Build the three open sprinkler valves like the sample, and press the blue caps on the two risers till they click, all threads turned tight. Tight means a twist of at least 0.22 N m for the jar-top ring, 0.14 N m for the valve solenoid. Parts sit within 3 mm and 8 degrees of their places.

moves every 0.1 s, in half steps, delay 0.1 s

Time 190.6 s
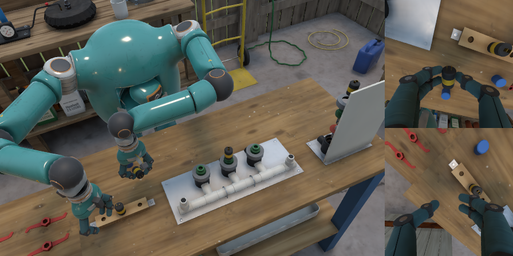C547 R418692342500600500530500595037t500473645i512526646m488526646e353645376 L442702386506600493422500437022t500519645i512481646m488481646e507639420

L548504511449476453500
L546506515452476450500
L545506520457474452500e437466492
L542506527462474451500e415456495
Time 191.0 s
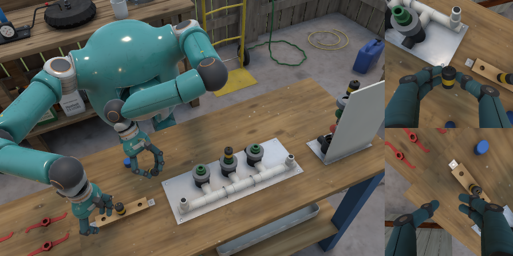C547 R418692342500600500530500595037t500473645i512526646m488526646e353645376 L454702388543582463435500424022t500519645i512481646m488481646e499630419

L537506533464476450500e387446502
R500500500 L536506539468476449500e370458508
L533508541473474453500e376476514
L530506540477474460500e386498517
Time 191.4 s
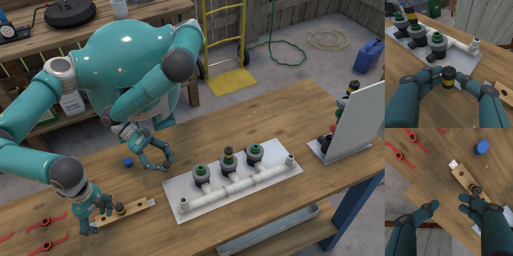C547 R418692342500600500530500595037t500473645i512526646m488526646e353645376 L462702396575550457450501413022t500519645i512481646m488481646e473622421

L526506538485476467500e412508516
L522506533490476475500e437510514
L518506526494478485500e451506514
L514510524498480489500e463508510
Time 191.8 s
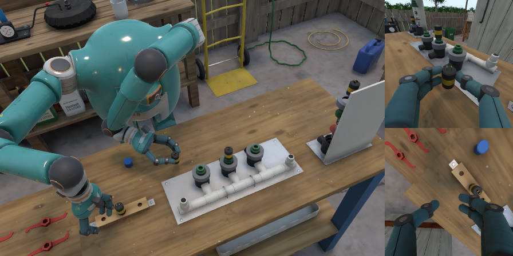C547 R418692342500600500530500595037t500473645i512526646m488526646e353645376 L468703403590530468466500406022t500519645i512481646m488481646e457624424

L512508518498484494500e475500510
L510512515499488498500e485502506
L506508508500492500500e496504501
L502510503501494502500e501508497
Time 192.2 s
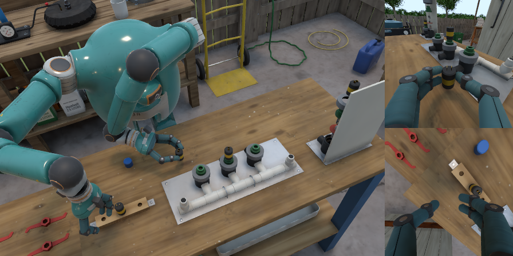C547 R418692342500600500530500595037t500473645i512526646m488526646e353645376 L470704406593527476475500403022t500519645i512481646m488481646e453625425

L500510500
L500512500
L500512500
hold
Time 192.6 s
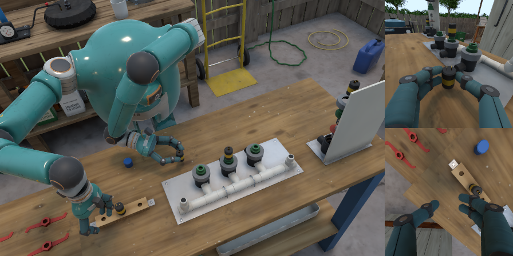C547 R419692342500600500530500595037t500473645i512526646m488526646e353645376 L470707406593528477476500403022t500519645i512481646m488481646e453627425

L500502500
hold
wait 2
L498508501501500497500
L497514502
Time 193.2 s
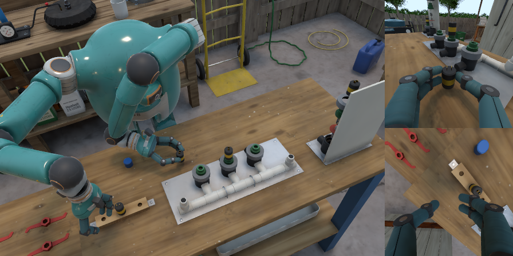C547 R418692342500600500530500595037t500473645i512526646m488526646e353645376 L470707406593527477476500403022t500519645i512481646m488481646e453628425

L497516502
L500514500
L500514500
L500512500
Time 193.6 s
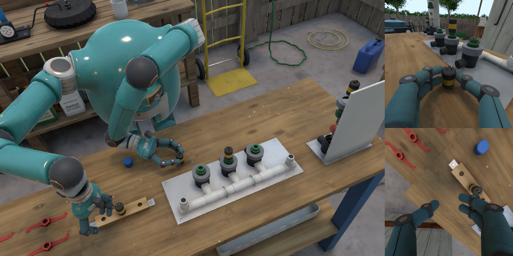C547 R418692342500600500530500595037t500473645i512526646m488526646e353645376 L470711407594526477476500403022t500519645i512481646m488481646e452631424

L500510500
L500512500
L500514500
L500514500
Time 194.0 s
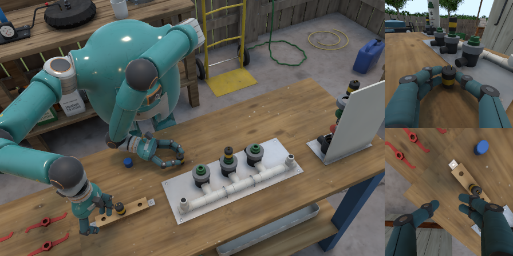C547 R418692342500600500530500595037t500473645i512526646m488526646e353645376 L470712407594525477476500403022t500519645i512481646m488480646e451632424

hold
hold
R503488508 L500506500t500493498i500507498m500507498
R507480522 L500502500t500498499i500502499m500502499
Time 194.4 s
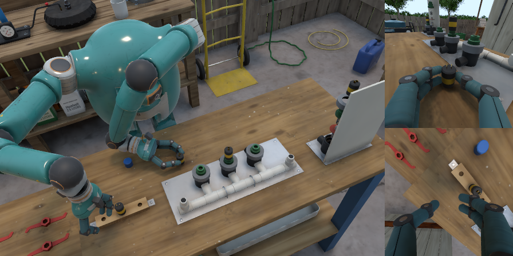C547 R418692342500600500530500595037t500473645i512526646m488526646e353645376 L470712407594525477476500403021t500519645i512481646m488480646e451632424

R517482549 Lt500501500i500499500m500499500
R524496571 Lt500502500i500498500m500498500
R521518566e494502502 Lt500503500i500497500m500497500
R515538550 L500500500t500504500i500496500m500496500
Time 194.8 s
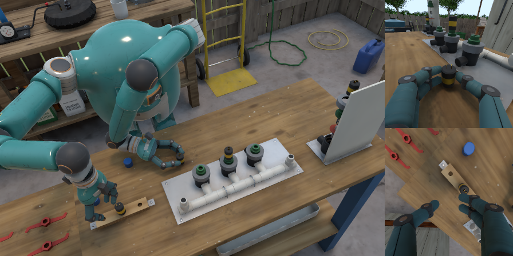C547 R422689354500600500530500596037t500473645i512526646m488526646e352645376 L470712407594526477476500403025t500521645i512479646m488479646e451632424

R509542528 L500492500t500505500i500496500m500496500
R505536511 L500484500
R502522503 L500478500t500503500
R501512502 L500474500m500499500
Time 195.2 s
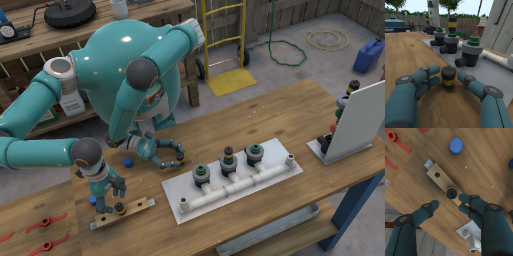C547 R424697359500600500530500595037t500473645i512526646m488526646e352648376 L470710407594527477476500403034t500526645i512475646m488475647e452629425

R500504500 L502472499501500504500
L502472499502500511500
L502480499506500520500
L500488500507500529500
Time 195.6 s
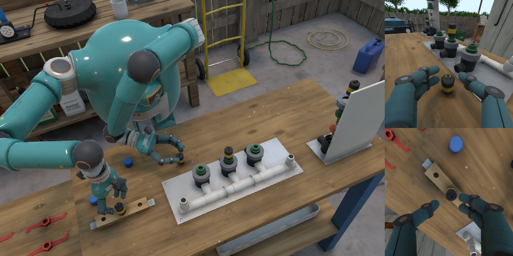C547 R424698359500600500530500595037t500473645i512526646m488526646e352648376 L470704407592532478476500403036t500527645i512474646m488474647e457621425

L502490499510500539500
L502490499510498547500
L502490499511498548500
R500500500 L503492498511500548500
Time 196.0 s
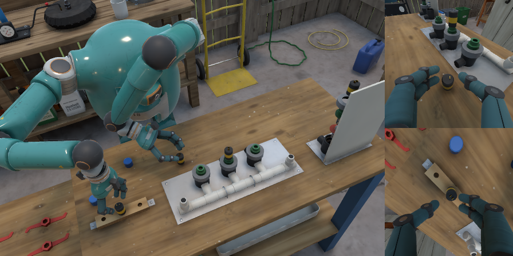C547 R424698359500600500530500595037t500473645i512526646m488526646e352648376 L470703407578560481476500403036t500527645i512474646m488474647e476610425

L503492498512500550500
L503490498512500550500e614476522
L505490497512500550500e616486528
L506492498512500550500e613498532
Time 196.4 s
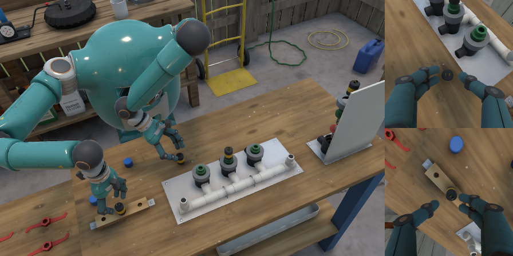C547 R424698359500600500530500595037t500473645i512526646m488526646e352648376 L470702407550586488476500403036t500527645i512474646m488474647e500605429

L506494498511498548500e613510535
L505494497511498548500
L505494497509500542500
L503496498508500533500
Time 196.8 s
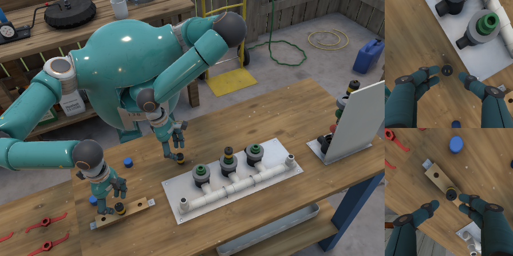C547 R424698359500600500530500595037t500473645i512526646m488526646e352648376 L470701406516599496477500403036t500527645i512474646m488474647e523609437

L502498499507500524500
L502498499505496514500
L506498498502472506500
L509496496501450502500
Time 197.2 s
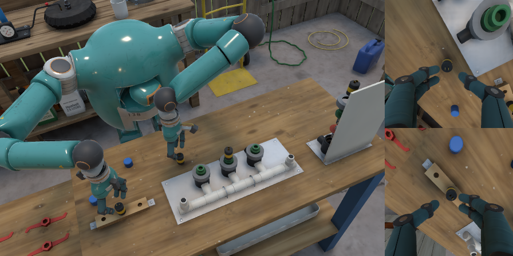C547 R424698359500600500530500595037t500473645i512526646m488526646e352648376 L470701406501600500480500402036t500527645i512474646m488474647e530612440

L508498497500460500500
L504502499
hold
hold
